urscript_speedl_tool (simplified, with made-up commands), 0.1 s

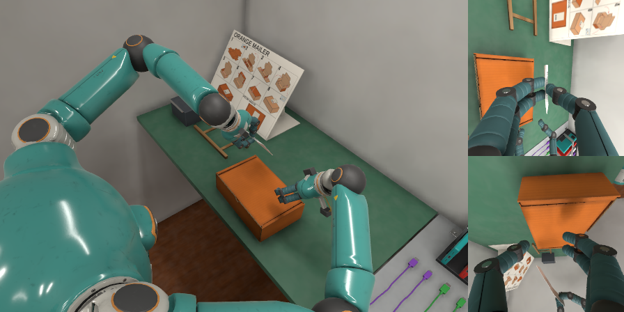R 177 699 582, -36 77 53, -83 0 -55, 52, tips 0 -35 145, 12 34 147, -12 34 147. L 60 601 697, 40 76 51, 65 -63 42, 0, tips 0 7 145, 12 -7 146, -12 -5 146. Base. Camera 840, 2 70 71, 100 -2 0

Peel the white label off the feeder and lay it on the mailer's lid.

right: speedl(in_tool([0.000, 0.000, 0.000, 0.00, 0.00, 0.00]), a=5)
right: rq_move(149)
right: set_thumb([0.000, 0.000, 0.000])
right: set_index([0.000, 0.000, 0.000])
right: set_middle([0.000, 0.000, 0.000])
left: speedl(in_tool([-0.176, -0.104, -0.007, -0.15, -0.08, -0.07]), a=5)
left: rq_move(255)
left: set_thumb([0.000, 0.000, 0.000])
left: set_index([0.000, 0.000, 0.000])
left: set_middle([0.000, 0.000, 0.000])
set_base([0.000, 0.000, 0.00])
